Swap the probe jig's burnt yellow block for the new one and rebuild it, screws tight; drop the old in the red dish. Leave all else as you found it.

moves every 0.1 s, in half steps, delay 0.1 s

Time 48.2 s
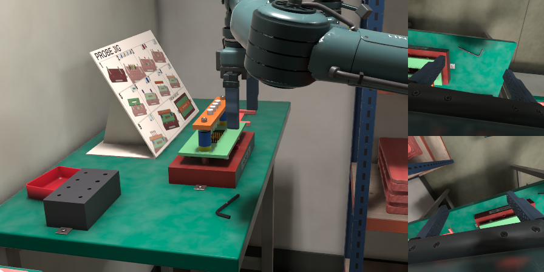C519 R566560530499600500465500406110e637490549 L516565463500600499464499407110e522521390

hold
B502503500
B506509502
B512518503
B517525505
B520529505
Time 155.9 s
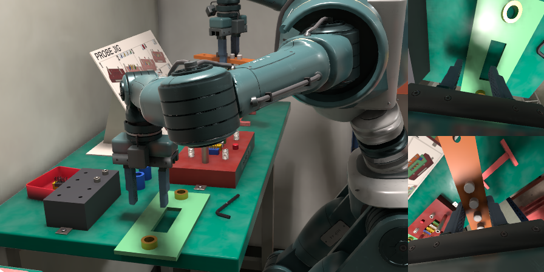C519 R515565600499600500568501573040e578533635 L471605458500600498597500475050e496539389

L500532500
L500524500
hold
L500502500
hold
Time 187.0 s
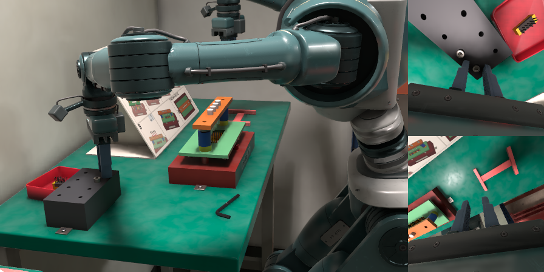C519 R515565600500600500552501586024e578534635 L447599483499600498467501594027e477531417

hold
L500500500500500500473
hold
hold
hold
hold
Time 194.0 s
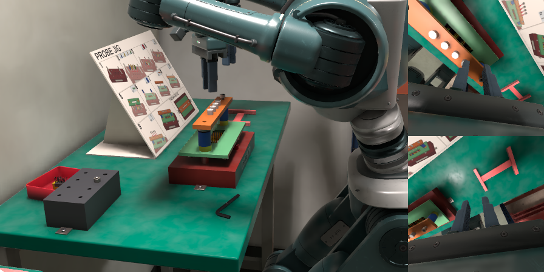C519 R515566600499600500552501586024e578534635 L499572539500600499464501593025e478513471

L420524410500494502500
L420528408498494502500
L420532408498494500500
L420532410498494500500
L420532410498492500500
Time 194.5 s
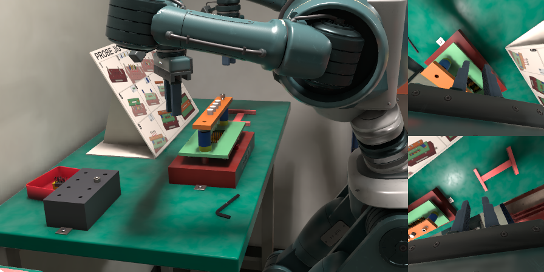C519 R515566600499600500552501586024e578534635 L478579515500600499459501591025e472518443

L422530410500494500500
L420530408500494502500
L420532408498494502500
L422532410498494500500
L425530412498494500500
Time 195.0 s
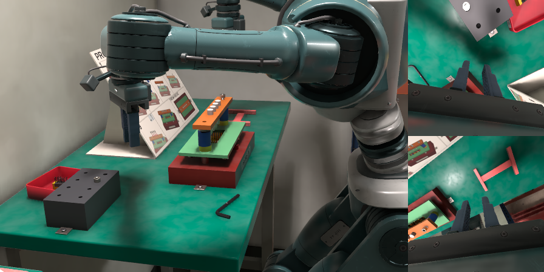C519 R515565600499600500552501586024e578534635 L458587490500600499454501589025e476525421

L436530423498494502500e519510456
L451530442500496502500
L469532464500496502500
L485538485
L496532496
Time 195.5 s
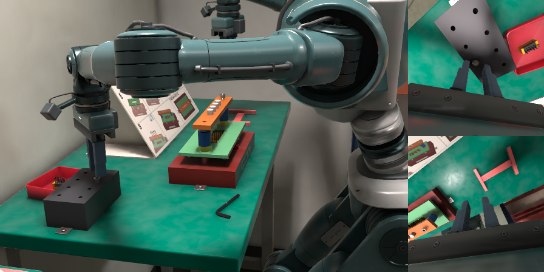C519 R515565600499600500552501586024e578534635 L445596475500600499450501587025e480529410

hold
L500502500500500500500
hold
hold
L500500502
L500500504500500500474
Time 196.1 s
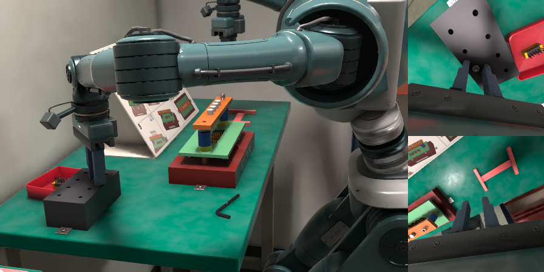C519 R515566600499600500552501586024e578534635 L444599474500600499450501587025e480531411

hold
hold
hold
hold
L500498500
L500496500
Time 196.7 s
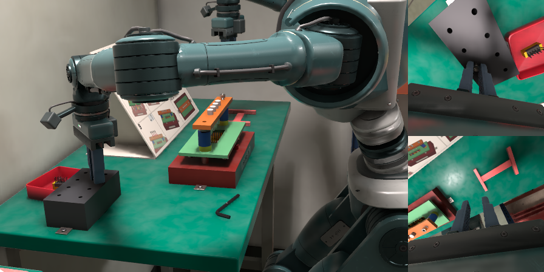C519 R515566600499600500552501586024e578534635 L444599475500600499450501587012e479531411

L500494500
hold
hold
R500500496500498500500 L500496500
R496502476500482500500 L500476500
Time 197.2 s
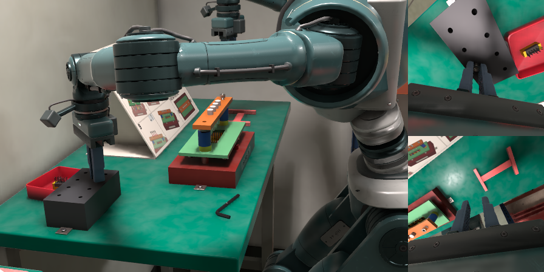C519 R515566600499600500552501586024e578534635 L444598475500600499450501587012e479530411

R492504452500462500500 L504454502
R490506429500444500500 L515446509
R487506413500430500500 L532450517500498500500
R486506405500422500500 L557458533500494500500
R486508401498420500500e404502480 L580462546500492498500
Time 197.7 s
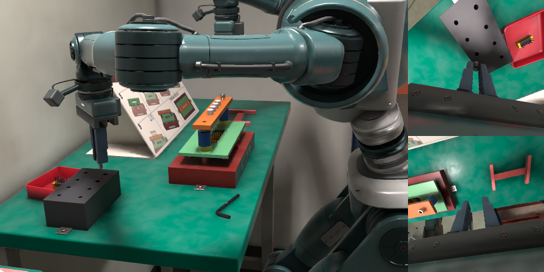C519 R513567586500600500515500599024e566535634 L448588477499600499449501586012e480526410

R486508403498422500500e401498470 L595462552500490498500
R486508405500422500500e401496464 L601462556500490498500
R487508411500428502500 L603462556502490498500
R487510421498436500500 L603462558502490498500
R492520447498456500500e456492472 L601464558502490500500e490460555
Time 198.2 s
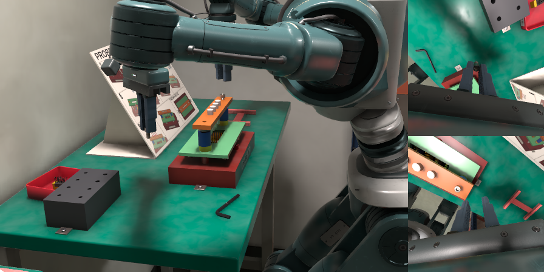C519 R509569557499600500441499580024e535535623 L475576492500600499441501581012e477518419

R495530468498476500500e479494486 L599468556500492500500
R499536488 L584478547500492498500
R500538496500498500500 L565490537502492498500
R500524500 L540508521502496498500
R500508500 L519518508
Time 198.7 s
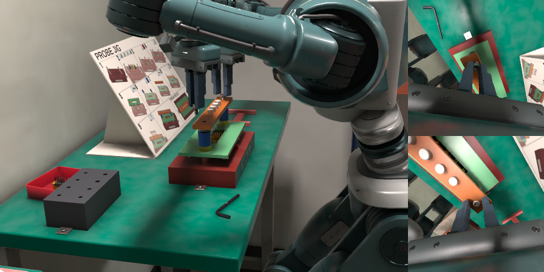C519 R508577551500600500428500569024e533536621 L495571503499600498436501576012e476511432

L504516504
hold
hold
hold
L500502500
L502506500
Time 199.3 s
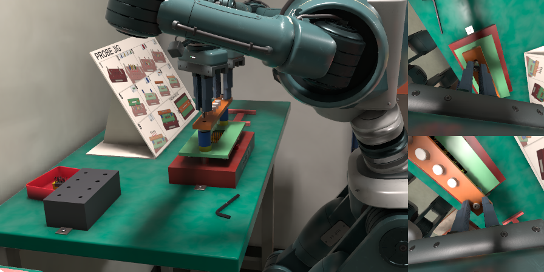C519 R508578551500600500428500570024e533537621 L498573504500600499435501576012e475512434

L502508500
L500510500
L500510500
L500510500
L500510500
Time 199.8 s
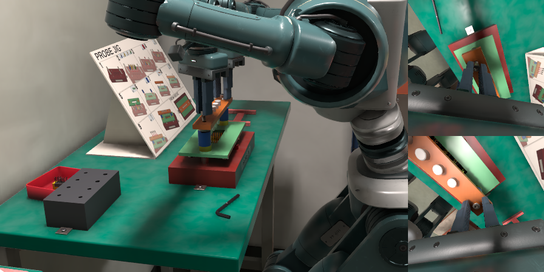C519 R508578551500600500428500570024e533537621 L498575504500600499435501576012e475513434

L500510500
L500508498
L500508498
L500506500
L500504500
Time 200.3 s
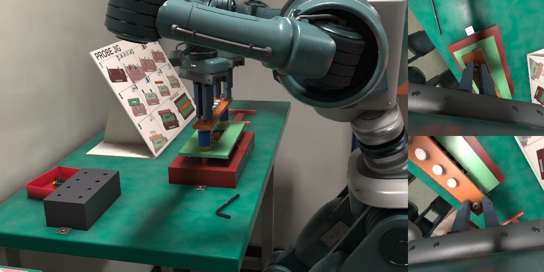C519 R508578551500600500428500570024e533537621 L498578504500600499435501576012e474514435

hold
hold
R502500502
R502500504500500500476
hold
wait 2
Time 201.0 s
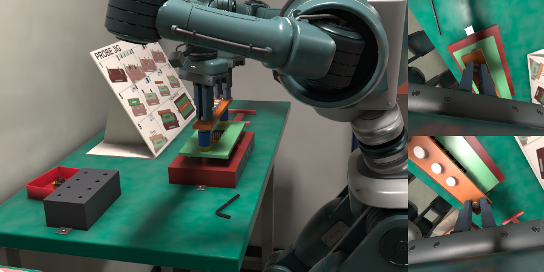C519 R508578552500600500428500570013e533537621 L498578504500600499435501576012e474514435

R500500500500508500500 L500500500500508500500
R500500500500548500500 L500500500500548500500
R500502500500594500500 L500502500500592500500
R500502500500616500500 L500502500500614500500
R500502500500618500500e502490502 L500502500500620500500
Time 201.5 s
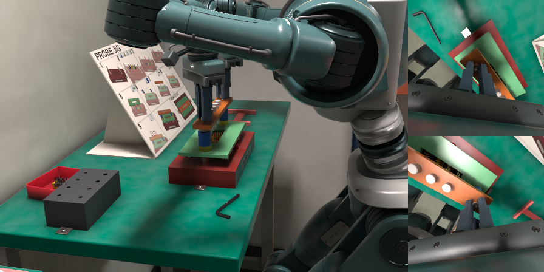C519 R508578552500600500467500594012e534537622 L498578504500600499476501597012e473517435

R498502500500618500500 L500502500500620500500
R498502502500620500500 L500502500500620500500
R498502502500620500500 L500502502500620500500e498510504
R500502502500620498500 L500502502500618500500
R500502502500620498500e502490500 L500502502500620500500
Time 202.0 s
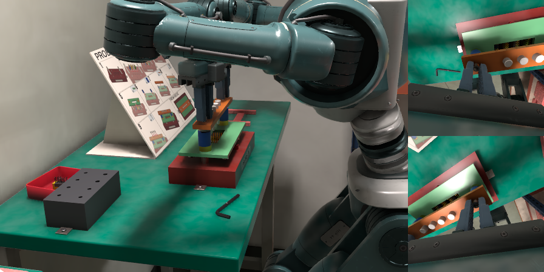C519 R508578551499600499561501579012e534535622 L498578504500600499569501573012e473521435

R500502502502620498500 L500502502500620500500
R500502502502620500500 L500502502500620500500
R500502502502620498500 L502502504500620500500
R500502504500620498500e504490502 L502502504500620500500
R500502504500620498500 L502502504500620498500
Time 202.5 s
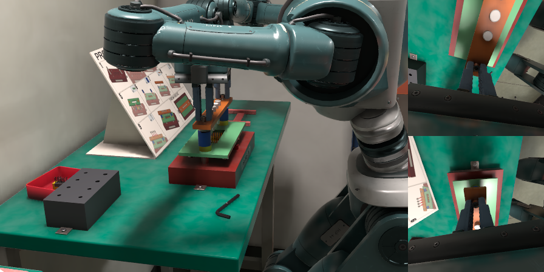C519 R508578551499600499595501470012e534532622 L497578504499600498592500461012e472525435

R502502504502620498500 L502502502500620498500
R502502502502620498500 L504502502500620498500
R502502502502620498500e500488500 L504502502500620498500
R502502502500620498500 L504502502500622498500
R502502502500620498500 L504502502500622498500
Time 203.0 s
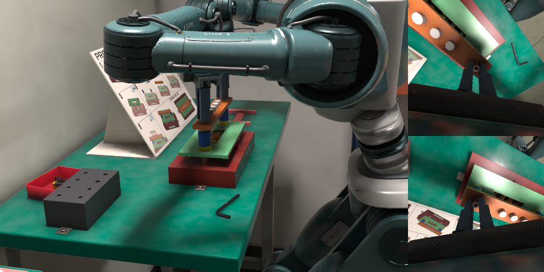C519 R508578552499600500516500401012e535530622 L497578504499600499507499400012e471529435

R502502502500620498500 L504502500500620498500e500510502
R502502502500620498500e502490498 L504502500500620498500
R502502502500620498500 L504502500498620500500
R502502500500620498500 L504502500498620500500
R502502500502612498500 L504502498498612498500
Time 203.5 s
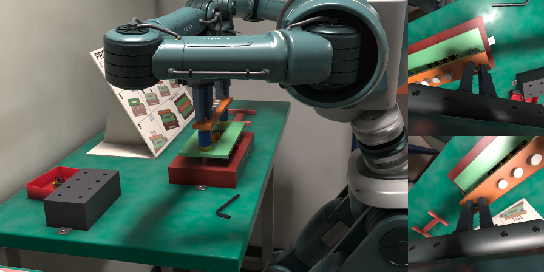C519 R508578552499600499426499433012e535528622 L497578505499600499420499441012e471532436

R502502500502570500500 L504502498498572498500
R502502500500526500500
hold
L502502498500500500500
hold
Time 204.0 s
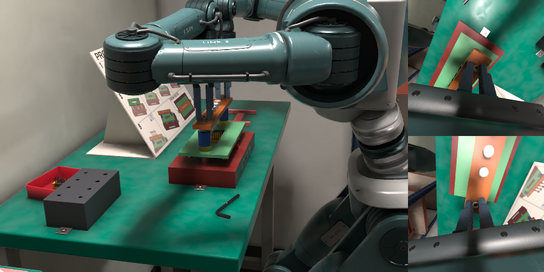C519 R508578552499600500402499481012e535528622 L497578505499600499400499490012e471533436

hold
R502502500500498500510 L502502498498500498510
R502502500500498500508 L502502498498500498508
R500500500
hold
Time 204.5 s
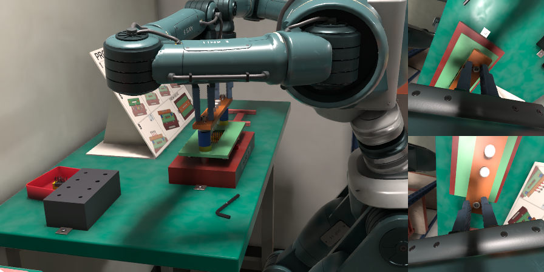C519 R508578552499600500402499481020e535528622 L498579504500600498400500491020e471533436

R500500500500492500500e500492498 L500500500500490500500
R500500500500450500500 L500500500500450500500
R500500498500406500500 L500500500500406500500e502486500
R500500500500386500500 L500500500500384500500
R500498500500380500500e498506500 L500498500500380502500
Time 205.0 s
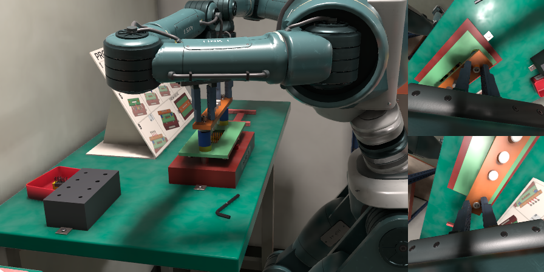C519 R508578552499600500415499448020e535528622 L498579504500600498410499457020e471532436

R498498500500380500500 L500500500500380500500
R500500500500380500500 L500502500500382500500
R500502500500380500500 L500502500500380500500
R500500500498380500500e500506500 L500500502500380500500
R500500500498380500500 L500500500500380500500
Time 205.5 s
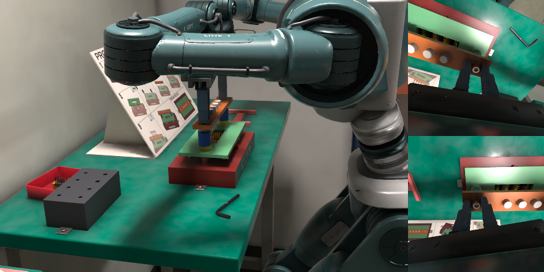C519 R508578552500600500508500400020e535530622 L498579504500600498498498400020e472529435

R500500500500380502500 L500500500500380500500
R500500500500380502500 L500500500500380500500e502484496
R500500500500380500500 L500500500500380500500
R500500500500380500500e498502498 L500500500500380502500
R500500500500380502500 L500500500500380502500
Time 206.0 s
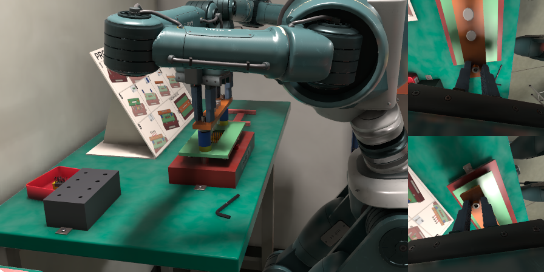C519 R508578552500600500593500463020e534533622 L498579504500600498589499454020e472526435

R500500500500380502500 L500500500500380500500
R500500500500380500500 L500500500500380500500e504482502
R500500500500380500500 L500500500500382500500
R500500500500380500500e500502502 L500500500500380500500
R500500500500380500500 L500500500500380500500
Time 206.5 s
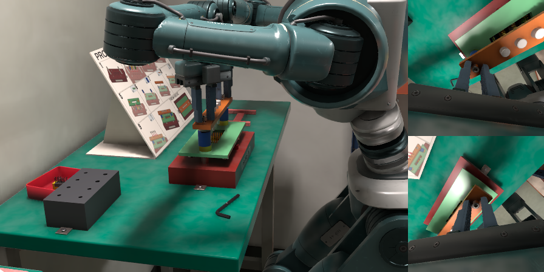C519 R508578552499600500574501567020e534535622 L498579504500600498581501559020e473522435

R500500500500380500500 L500500500500380500500
R500500500498382500500 L500500500500382500500
R500500500498380500500 L500500500500380500500
R500500500500380502500e500504500 L500500500500380500500e506476502
R500500500500388502480 L500500500500388500480
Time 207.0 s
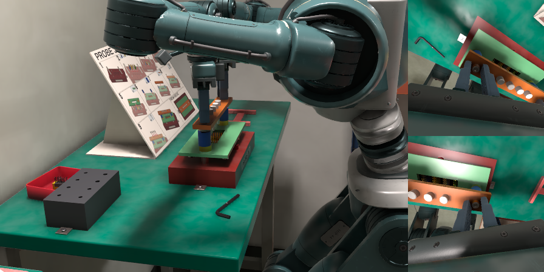C519 R508578552500600500463500593020e534537622 L498579504500600499472502596020e474517435

R500500500500430500500 L500500502500430502500
R500500500500474500500 L500500500500474500500
hold
R500500500500508500500 L500500500500508500500
R500500500500550500500 L500500500500550500500
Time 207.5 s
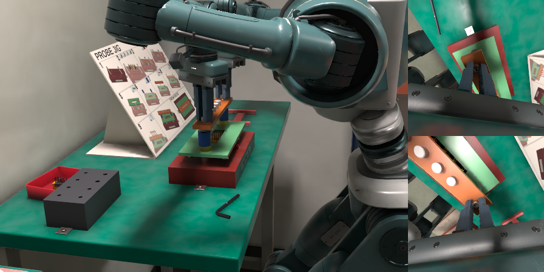C519 R508578552499600500428500569012e533537622 L498579504500600499435501576012e474515435

R500500500500594500500 L500500500500594500500
R498500500500616500500e500488500 L500500500500616500500
R498500500500620500500 L500500500500620500500
R498500500500620500500 L500500500500620500500
R498500500500620500500 L500500502500620500500e496512502
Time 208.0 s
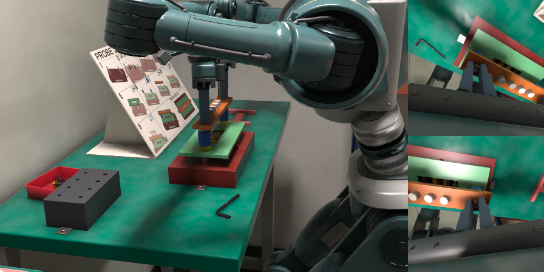C519 R508578552499600500499500600012e534536622 L498579504500600499509501600012e473519435

R498500502500620500500 L500500502500620500500
R498500502500620498500 L500500502500620500500
R498500502500620498500 L500500502500620500500
R500500502500620500500e502490500 L500500502500620500500
R500500502502622500500 L500500502500620500500
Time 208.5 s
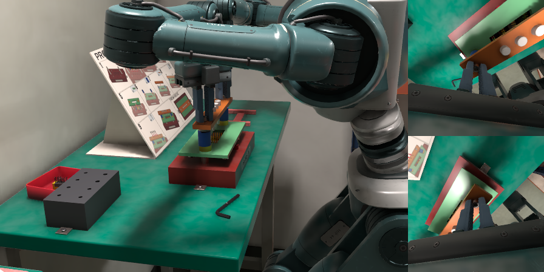C519 R508578551499600499593501536012e534534622 L498579504500600499597501526012e472524435

R500500502502620498500 L502500502500620500500
R500500502502620498500e500486500 L502500504500620500500
R500500502502620498500 L502500504500620500500
R500500502500620498500 L502500502500620500500
R502500502500620500500 L504500502500620498500e500504504
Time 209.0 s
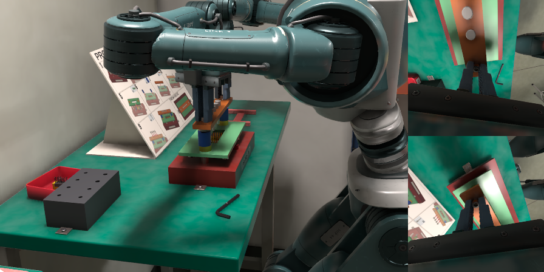C519 R508578551499600500581500441012e534531622 L497579504500600498575499433012e472527435

R502500502500620500500 L504500502500620498500
R502500502500620498500 L504500502500622498500
R502500502500620498500e502490500 L504500502500620498500
R502500502500620498500 L504500500500620500500
R502500500500620498500 L504500500500622500500
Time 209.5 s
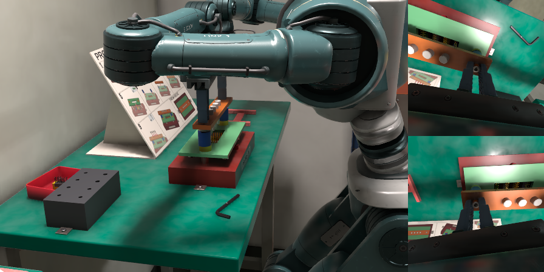C519 R508578552499600499483499401012e535530622 L497579504500600499474499404012e471530435

R502500500500620498500e502488500 L504500500498620498500
R502500500502620498500 L504500500498620498500
R502500500502612500500 L504500500500612498500
R502500500500570500500 L504500498500570500500
R502500500500526500500 L502500498500526500500
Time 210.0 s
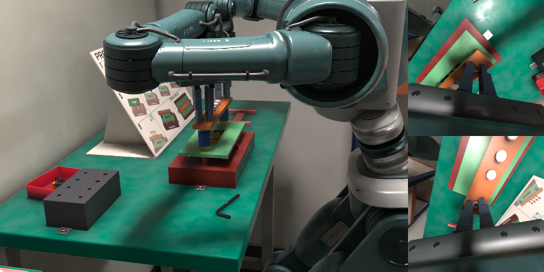C519 R508578552499600500405499470012e535527622 L497579505500600499402500479012e471533436

hold
hold
R500500500500500500510 L502500498498500500510
R500500500500500500508 L502500498498500500508
hold
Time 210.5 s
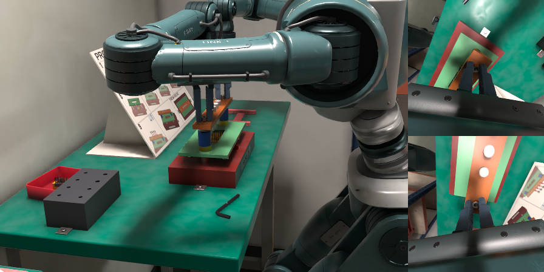C519 R508578552499600500402499481016e535527622 L498579504499600499400499491015e471533436

R500500500
R500500500500492500500 L500500500500492498500
R500500500500450500500 L500500500500450500500
R500500500500406500500 L500500502500406500500e500490498
R500500500500384500500 L500500502500384500500
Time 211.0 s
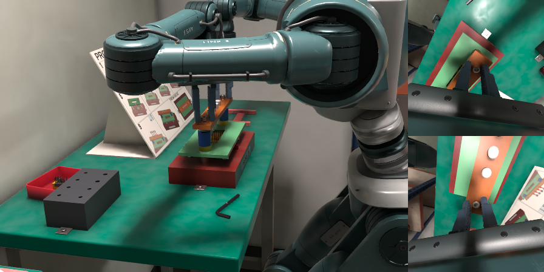C519 R508578552499600500406499467020e535528622 L498579504500600498403499476020e471533436

R500500500500380500500e498504498 L500500500500380500500
R500500500500380500500 L500500500500380500500
R500500500500380500500 L500500500500380500500e502484500
R500500500498380500500 L500500500500380502500
R500500500498380500500 L500500500500382502500
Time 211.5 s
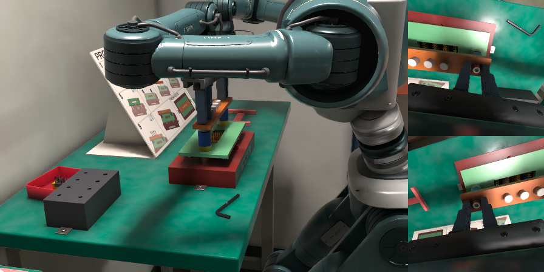C519 R508578552500600500486500401020e535530622 L498579504500600498477498403020e471530436

R498500500500382502500e498506498 L500500500500382500500
R498500500500382502500 L500498500500380500500
R500500500500380500500 L500498500500380500500
R502500500500380500500 L500500500500380500500e502484496
R500500498500380500500 L500500500500380500500
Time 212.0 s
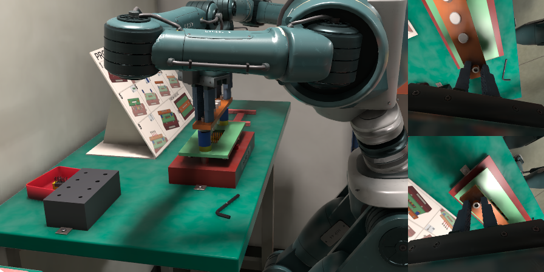C519 R508578552500600500582500443020e534532622 L498579504500600498576499435020e472527435

R500500500500380500500e498502498 L500500500500380502500
R500500500500380502500 L500500500500380500500
R500500500500380502500 L500500500500380500500e502484496
R500500500500380500500 L500498500500380500500
R500500500500380500500 L500500500500380502500
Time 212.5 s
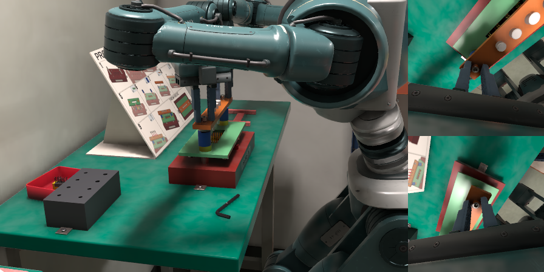C519 R508578552499600500587501548020e534534622 L498579504500600498592500540020e472523435

R500500500498380500500 L500500500500380502500
R500500500500380500500e500502500 L500500502500382500500e504478500
R500500500500380500500 L500500500500380500500
R500500500500380500500 L500500500500380500500
R500500500498380500500 L500500500500380500500
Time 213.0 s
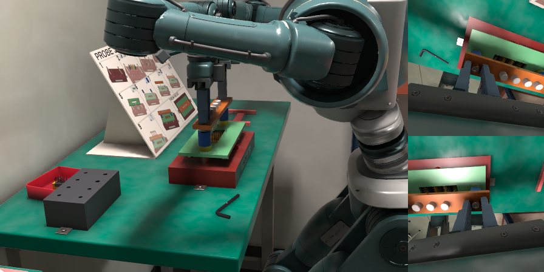C519 R508578552500600500496500600020e533536622 L498579504500600498505502600020e473518435

R500500500498388502480 L500498500500388500480
R500500500500430502500 L500498500500430500500
R500500500500474500500 L500500500500474500500
hold
R500500500500508500500 L500500500500508500500
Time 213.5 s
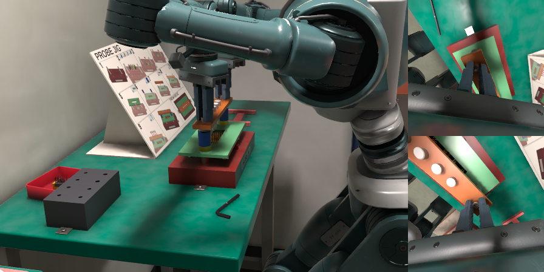C519 R508578552499600500428500569012e533538621 L498579504500600498435501576012e474516435

R500500500500550500500e502490502 L500502500500550500500
R500500500500594500500 L500502500500594500500
R500500500500616500500 L500502500500616500500
R500500500500620498500 L500502502500620500500
R500500500500620498500e500488502 L500502502500620500500
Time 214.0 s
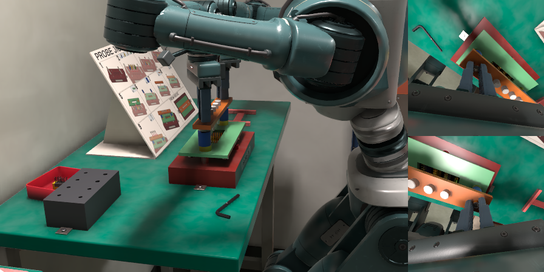C519 R508578552499600500477500597012e534536622 L498579504500600498487502599012e473518435

R500500500500618498500 L500502502500618500500e498514500
R500500500500620500500 L500502502500620498500
R500500500500620500500 L500502502500620498500
R500500500500620498500 L500502504500620500500
R500500500500620498500 L500502504502620500500
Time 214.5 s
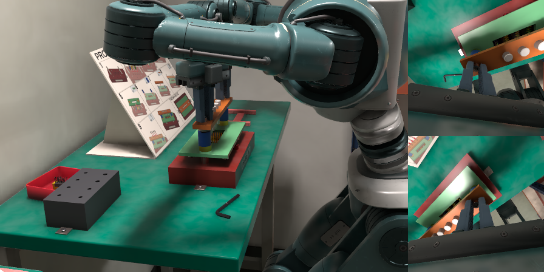C519 R508578552499600500583501555012e534534622 L498579504500600498588501547012e472523435

R500500500500620498500 L500502504502620498500
R500500500500620498500e500488500 L502502504502620498500e500508502
R500500500500620498500 L502502504502620498500
R500500500500620498500 L502502504500620498500
R500500500500620498500 L504502504500620498500
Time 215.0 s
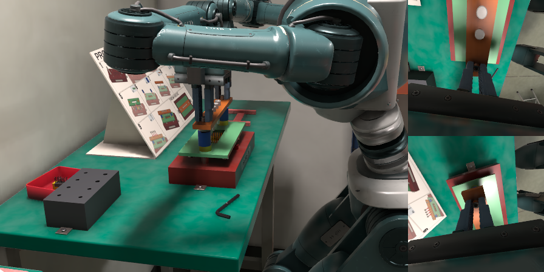C519 R508578552499600499592501460012e534532622 L497579504499600498587500451012e472525435

R500500500500620498500e500488498 L504502504500620498500
R500500500500620498500 L504502504500620498500
R500500500500620500500 L504502502500620498500
R500500500500620500500 L504502502500620496500
R500500500500620500500 L504502502500622496500
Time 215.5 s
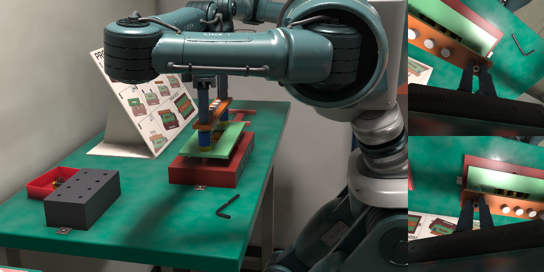C519 R508578552499600500505500400012e535530622 L497579504499600498496498400012e471529435

R500500502500620498500e502488498 L504502502500622498500
R500500502500620498500 L504502500500620498500
R500500502500620500500 L504502500500620498500e500504502
R500500500502612500500 L504502500500612498500
R500500500502570500500 L504502500500570498500
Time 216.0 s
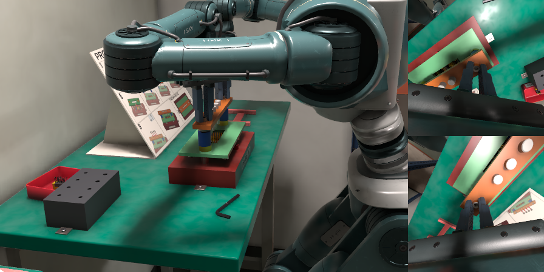C519 R508578552499600499413499451012e535528622 L497579505500600499408499460012e471532436

R500500500500526500500 L502502500500526498500
hold
hold
R500500500500500500510 L502502498500500500510
R500500500500500500508 L502502498500500500508
